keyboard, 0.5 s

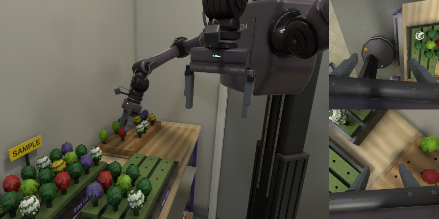R -177 374 1008, -33 92 -18, -49 0 87, 62. L 111 129 478, 0 100 0, -88 0 48, 110. Base. Camera 546, 1 28 96, 100 -2 0

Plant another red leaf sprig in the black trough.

R> a28 f13 w111
